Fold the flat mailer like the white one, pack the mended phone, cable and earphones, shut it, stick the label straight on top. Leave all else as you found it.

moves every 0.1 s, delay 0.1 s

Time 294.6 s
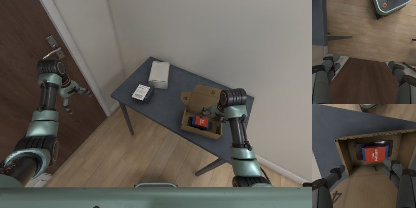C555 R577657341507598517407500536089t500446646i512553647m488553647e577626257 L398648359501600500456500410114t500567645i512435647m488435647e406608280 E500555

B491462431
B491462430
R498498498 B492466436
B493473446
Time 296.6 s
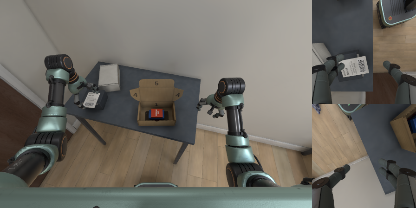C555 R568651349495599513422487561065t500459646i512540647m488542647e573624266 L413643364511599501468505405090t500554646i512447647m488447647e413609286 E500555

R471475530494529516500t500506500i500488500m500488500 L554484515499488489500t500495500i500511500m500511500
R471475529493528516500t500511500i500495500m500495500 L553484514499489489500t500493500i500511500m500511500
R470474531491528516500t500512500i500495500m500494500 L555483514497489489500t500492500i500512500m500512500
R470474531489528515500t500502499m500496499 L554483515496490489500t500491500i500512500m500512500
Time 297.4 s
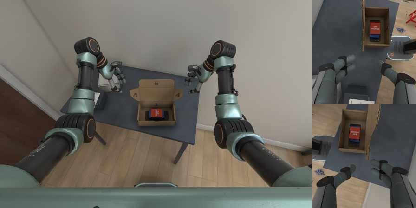C555 R543632374461592502493495600033t500473644i512523646m488524646e564606296 L457631376540592500499500400048t500537646i512471647m488472647e435602299 E500555

R491491507t500498501i500503501m500502501 L514494502499498497500t500497499i500506499m500505499
R497496501499503501500m500503501 L505497499500499499500t500497500i500501500m500501500
R500499498 Lt500498500
Lm500499500
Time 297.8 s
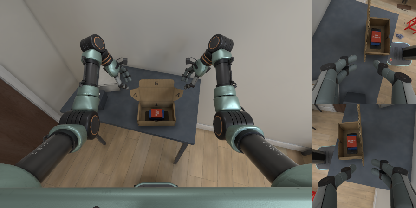C555 R539629377458591500502501600035t500473645i512525646m488525647e563600301 L462629378543590499502498400037t500529646i512475647m488475647e438600301 E500555

Li500499500
hold
hold
L499500499
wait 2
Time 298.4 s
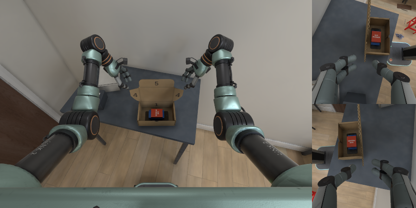C555 R539629377458591500502501600036t500473645i512526646m488526647e563601301 L462630378543590499502499400036t500527646i512474647m488474647e438600301 E500555

hold
R498503499 L503502498
R495508498 L506507498
R491515498500501500500 L509514498
R488520498 L511520498500499500500
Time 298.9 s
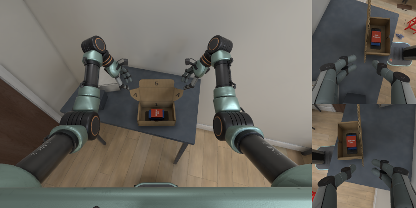C555 R539631377458591500502501600036t500473645i512526647m488526647e562601301 L463631378543590499502499400036t500527646i512474647m488474647e439601301 E500555

R488523498499501500500 L511523497
R491523497 L509523497
R494519497 L505519497
R497513498 L503512498500500500500
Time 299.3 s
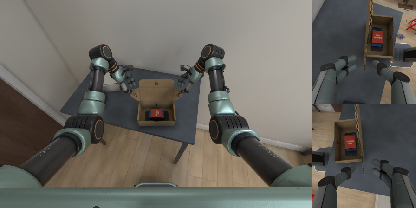C555 R534640377458591500503502600036t500473645i512526647m488526647e559603299 L467641377543590499503498400036t500527646i512474647m488474647e442603299 E500555

R499506498 L502505498
L501501498
hold
R500499499
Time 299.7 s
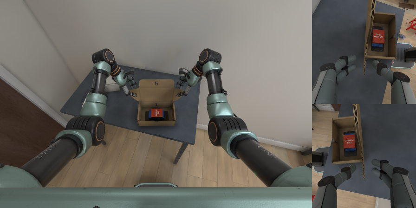C555 R534644377458591500503502600036t500473645i512526647m488526647e559604298 L468644377543590499503498400036t500527646i512474647m488474647e442604298 E500555

hold
hold
hold
L500498499
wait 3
Rt500504500i500495500m500495500 Lt500495500i500505500m500505500
hold
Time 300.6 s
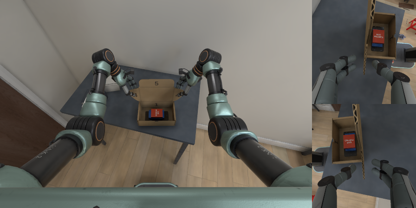C555 R534644377458591500503502600036t500473645i512526647m488526647e559604298 L468644377543590499503498400036t500527646i512474647m488474647e442604298 E500555

Rt500504500i500495500m500495500 Lt500495500i500505500m500505500
Rt500504500i500495500m500495500 Lt500495500i500505500m500505500
Rt500504500i500495500m500495500 Lt500495500i500505500m500505500
Rt500504500i500495500m500495500 Lt500495500i500505500m500505500
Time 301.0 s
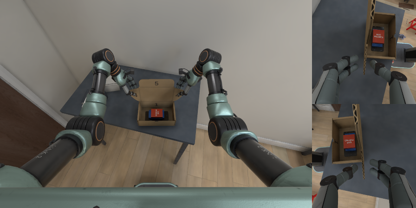C555 R534644377458591500503502600025t500478645i512520647m488520647e559604298 L468644377543590499503498400024t500521646i512480647m488480647e442604298 E500555

Rt500504500i500495500m500495500 Lt500495500i500505500m500505500
Rt500504500i500495500m500495500 Lt500495500i500505500m500505500
Rt500504500i500495500m500495500 Lt500495500i500506500m500505500
Rt500504500i500495500m500495500 Lt500495500i500506500m500505500
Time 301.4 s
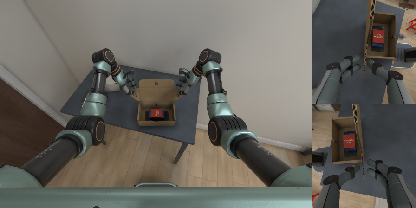C555 R534644377458591500503502600014t500483645i512514647m488514647e559604298 L468644377543590499503498400012t500515646i512486647m488486647e442604298 E500555

Rt500504500i500495500m500495500 Lt500495500i500506500m500505500
Rt500504500i500495500m500495500 Lt500495500i500506500m500505500
Rt500504500i500495500m500495500 Lt500500499i500505500m500506500
Rt500504501i500495500m500495500 Lt500496498i500503498m500503498
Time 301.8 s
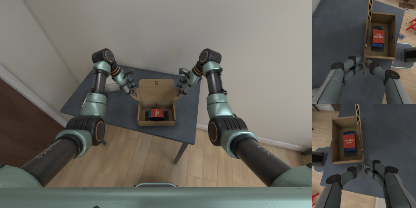C555 R534644377458591500503502600004t500487645i512509647m488509647e559604298 L468644377543590499503498400001t500510646i512492647m488491647e442604298 E500555

Rt500502501m500499500 Lt500489495i500507496m500506496
Rt500505497i500496497m500495497 Lt500483491i500510494m500510494
Rt500512493i500491495m500490495 Lt500483491i500511494
Rt500516490i500488493m500487493 Lt500484492i500512494m500512495
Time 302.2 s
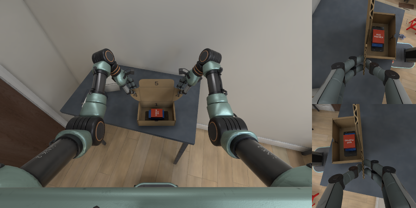C555 R534644377458591500503502600000t500489646i512506647m488506647e559604298 L468644377543590499503498400000t500509645i512494646m488493646e442604298 E500555

Rt500515492
Rm500487494
Rt500515493
Ri500489495
R500498498499503500500 L500499498499497500500
R500498497497508500500 L500499497497492500500
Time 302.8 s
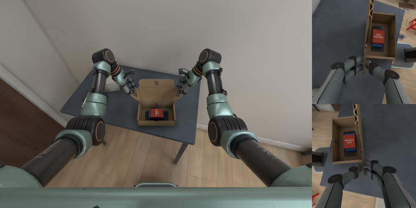C555 R533644377458591500504502600000t500490645i512505646m488505646e559604298 L468644377543590499503498400000t500508645i512494646m488493646e442604298 E500555

R499498495494516500500 L500498495494484500500
R499498493491524501500 L501498492491476500500
R498498491489529501500 L502498491489471499500
R497498491489531501500 L503498491488469499500
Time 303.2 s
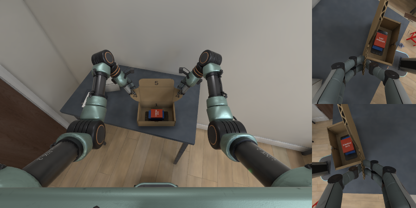C555 R533644375457590502529511595000t500490645i512504646m488506646e559606296 L468644375542591502528489405000t500508645i512494646m488492646e443606296 E500555

R495498491488533502500 L504498491488468498500i500510496m500513494
R494498491488533502500 L505499491488467498500
R493498491488533503500 L507498491488467498500
R492498492489532503500t500516492i500491496 L508498492488467497500
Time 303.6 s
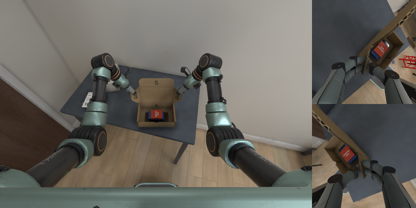C555 R532644372458591506567526570000t500490645i512504645m488507647e557611291 L469644372542590506566474430000t500508645i512495646m488491646e443610292 E500555

R492499493488532503500 L509498492488468497500
R491498494488533503500 L509499493488467497500
R491498495488533504500 L509499495488467497500
R490499496489533504500 L509499496488467497500
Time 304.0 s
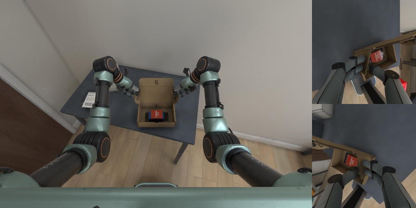C555 R529643370459590511588537528000t500490645i512504645m488507647e555614288 L473643370542590510588463471000t500509645i512495646m488492646e446613288 E500555

R490499497489532504500 L510499497488468497500
R491499497488532504500i500492497 L510500497489468496500i500508496m500514493
R490499499488531504500 L510500499488468495500
R490500500488531505500 L510500500487469495500
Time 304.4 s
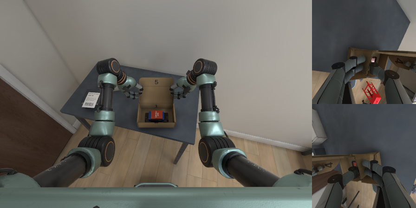C555 R525643369460590516588542481000t500489646i512504645m488507647e551615285 L476643369540590515589458519000t500510646i512495645m488491646e450615285 E500555

R490500501488527505500 L509500501488473495500
R492500501490521505500i500493497 L508500500491480496500
R495500500494512503500 L505500500494488497500i500508497
R497499500497506502500 L503500500497494498500
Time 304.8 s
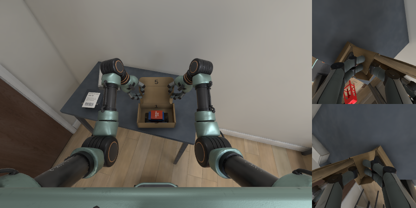C555 R522643370461591516574541446001t500488646i512505645m488507647e547615285 L479643370539591515574459553001t500510646i512494645m488491646e454614285 E500555

hold
hold
hold
R500499498503494501500t500510496i500496499m500492497 L499500498502506499500t500490496i500505499m500507497
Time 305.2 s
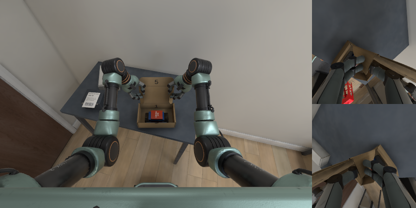C555 R522643370462591516572540444001t500488646i512505645m488507647e547614285 L480643370538591515573460556001t500510646i512494645m488491646e454614285 E500555

R502499498505487500500t500499500i500499500m500499500 L498500498505513500500t500501500i500501500m500501500
R504499498509479498500t500498500i500501500m500502500 L496500498509522502500t500502500i500499500m500498500
R505499498511472497500t500497500i500503500m500503500 L494500498512528503500t500503500i500497500m500497500
R507500498513467496500t500497500i500504500m500504500 L493499498513533504500t500503499i500496500m500495500
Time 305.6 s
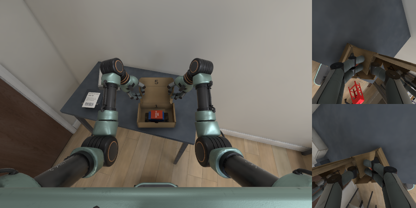C555 R523643370461591516583542464004t500486646i512507646m488508647e548615285 L478643370539591514584458535003t500513646i512493645m488491646e453614285 E500555

R508500498514466496500t500493500i500509500m500511500 L492499498514534504500t500507499i500491500m500492500
R509499499514467496500t500490499i500516500m500517499 L491499499514534504500t500514500i500481501m500482500
R510497499514467496500t500493499i500517500m500516498 L490497500514534504500t500512500i500480501m500482500
R511488500513467496500i500509500m500508499 L490487500512533503500i500490501m500490500
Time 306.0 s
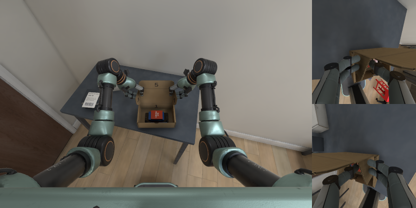C555 R526643369459590514591539515025t500478646i512519646m488521647e551615285 L475643369541591513591462484027t500523646i512479646m488478646e450615285 E500555

R511478500511468497500i500502501m500501500 L489477500511532502500m500498500
R512469500509471498500m500497501 L488468499510529501500i500502500m500502500
R511466499508473500500 L488464500508527501500
R509471502509473502500i500499500 L489469502509527499500i500501500
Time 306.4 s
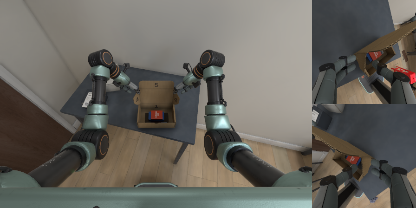C555 R531634370457590509576530557031t500476645i512524647m488524647e556612289 L470634369543590509575470442037t500527646i512473646m488473646e445612290 E500555

R508480507511471504500 L490478505511529498500m500501500
R507489511512469506500 L491485507514532497500
R505493512513469507500 L492487509515532497500
R505494513514468507500 L492488510515532496500
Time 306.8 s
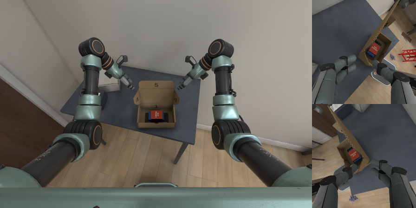C555 R534627373449586503544523587030t500476645i512524647m488523647e562607296 L467625372548588504543481412036t500527646i512474646m488474646e440607296 E500555

R505493512515469507500 L492489509515532496500
R504494509512475505500 L494491507512525497500
R503496506508483503500 L495493504509517498500
R501497502504491502500 L498496501505509499500
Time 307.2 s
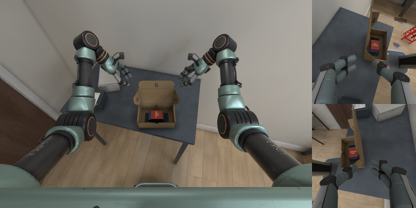C555 R535625377442581497505508600030t500476645i512524647m488523647e566599302 L464621376553585500505497400036t500527646i512474646m488474646e435601300 E500555

L499498499
hold
hold
R495500496500500502500
R489500492500500505500
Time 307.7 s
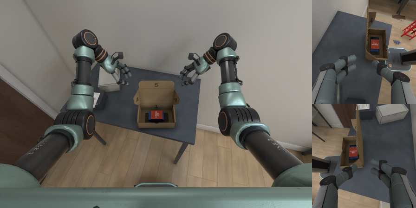C555 R536624378441581495500506600030t500476645i512524647m488523647e566597303 L464621376553585500500500400036t500527646i512474646m488474646e435600301 E500555

R480500490500501508500
R473500490500501510500
R468500493500501510500
R467500496500500509500
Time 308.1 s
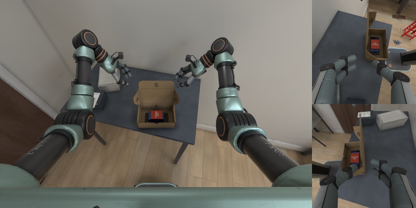C555 R528625375433574496500506600030t500476645i512524647m488523647e564602300 L463621376553585500500500400036t500527646i512474646m488474646e435600301 E500555

R472500498500500507500
R480499499501500505500
R491499499
hold
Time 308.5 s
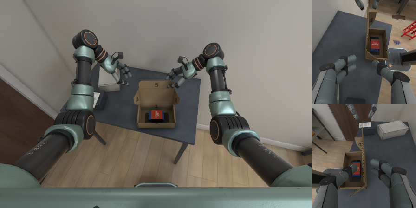C555 R517625374426567496500506600030t500476645i512524647m488523647e560603299 L464621376553585500500500400036t500527646i512474646m488474646e435600301 E500555

hold
hold
R500499499t500504500i500495500m500495500
Rt500505500
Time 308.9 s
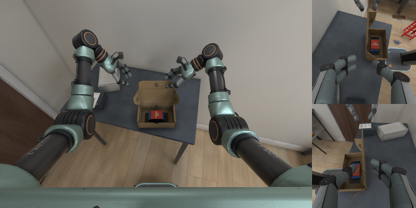C555 R516625374426567497500505600030t500476645i512523647m488523647e559604298 L464621376553585500500500400036t500527646i512474646m488474646e435600301 E500555

Rt500505500i500495500m500494500
Rt500505500i500495500m500494500
Rt500505500i500495500m500494500
Rt500505500i500495500m500494500
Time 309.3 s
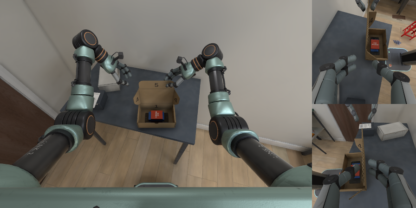C555 R516625375426567497500505600017t500483645i512517647m488516647e559604298 L464621376553585500500500400036t500527646i512474646m488474646e435600301 E500555

Rt500505500i500495500m500494500
Rt500505500i500495500m500494500
Rt500505500i500494500m500494500
Rt500505500i500494500m500494500
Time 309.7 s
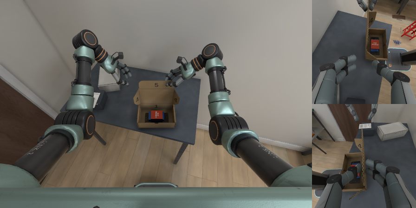C555 R516625375426567497500505600004t500489645i512511647m488509647e559604298 L464621376553585500500500400036t500527646i512474646m488474646e435600301 E500555

Rt500501500i500494500
Rt500503499i500498499m500496498
R500499498t500510495i500494496m500492495
R500499496505500500500t500517491i500491494m500488493
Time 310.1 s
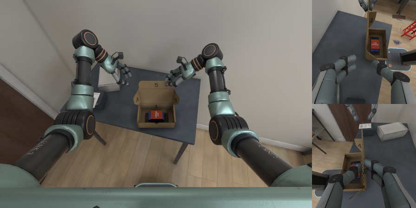C555 R516625375426567497500505600000t500490646i512507647m488507647e559604299 L464621376553585500500500400036t500527646i512474646m488474646e435600301 E500555

R500499493511500500500t500517491i500490495m500487493
R500500489520500500500i500489495m500487494
R500501487527500500500
R500503485531500500500
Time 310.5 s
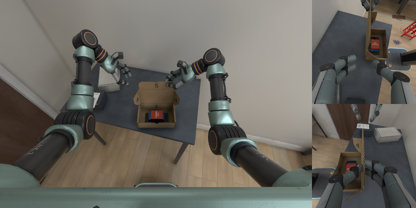C555 R516625372426566510500485599000t500492645i512507646m488505646e559610292 L464621376553585500500500400036t500527646i512474646m488474646e435600301 E500555

R500505485532500500500
R500508486531500500500
R500511487531500500500i500485493m500489495
R500514488532500500500
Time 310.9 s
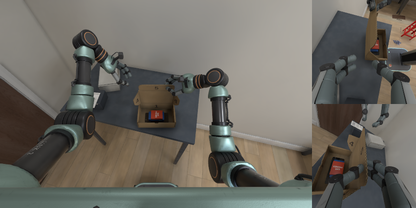C555 R516626368426555538501444583000t500493644i512511647m488505646e559622274 L464621376553585500500500400036t500527646i512474646m488474646e435600302 E500555

R500518489531500499500t500513494i500481492
R501521491531500499500
R500525493531500499500i500482493m500488494
R500526496530500499500
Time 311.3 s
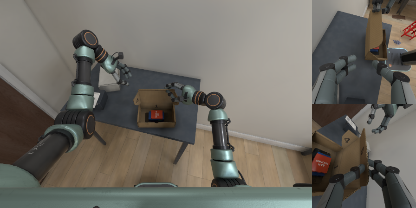C555 R516629365425532558501413549000t500494644i512511647m488507647e559628256 L464621377553585500500500400036t500527646i512474646m488474646e435600303 E500555

R500524498529500499500t500513493i500486494m500485493
R500521500528500499500i500488495m500483492
R500520501527500499500
R500518501523500500500i500490496
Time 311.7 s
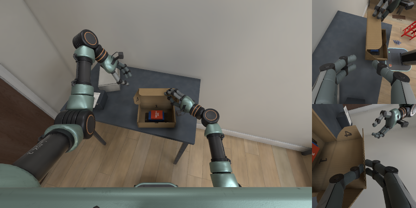C555 R516636364425506566500400510000t500494644i512508646m488509647e559630245 L464621377553585500500500400036t500527646i512474646m488474646e435600302 E500555

R500515502518500500500
R500511502511501500500
R500508501505501499500
hold
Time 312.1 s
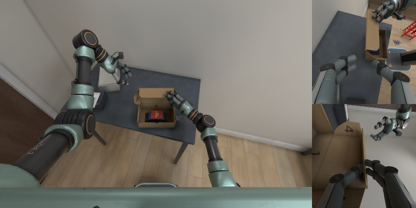C555 R516639364426490567501401486000t500494644i512508646m488509647e559629247 L464621377553585500500500400036t500527646i512474646m488474646e435600302 E500555

hold
hold
R500500498492499500500t500507496i500496498m500490496 Li500499500m500499500
R500495497485499500500t500499500i500499500m500499500
R501490495479499500500t500499500i500502500m500501500
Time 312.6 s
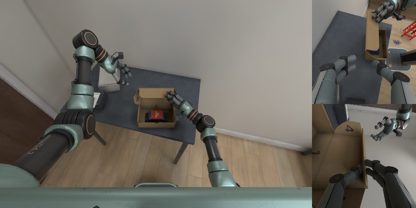C555 R516639364426492567500401488000t500494644i512508646m488510647e559630247 L464621376553585500500500400036t500527646i512474646m488474646e435600302 E500555

R502486493476500500500t500498500i500503500m500503500
R507483491475500500500t500497500i500503500m500503500
R519481487475500500500t500492500i500507499m500508499
R532483485478497499500t500483501i500516499m500514499
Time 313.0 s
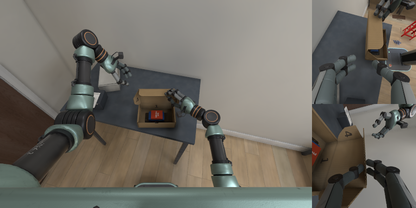C555 R517634362426513566500402519004t500491644i512513647m488513648e561630243 L464621376553585500500500400037t500527646i512473646m488473646e435600302 E500555

R546490488480493499500t500482501i500521499m500515499
R553497496481488498500i500512500
R552505507479484497500t500493500i500504500
R542509516479482497500
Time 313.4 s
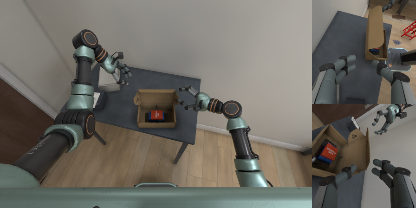C555 R533631357421532552494411546039t500473645i512530646m488527646e583626248 L464621376553585500500500400037t500527646i512473646m488473646e435600302 E500555

R522511521482484497500
R507512523484485497500
R499513522485486497500 L499499498
R498512520486488497500 L505497496500501501500
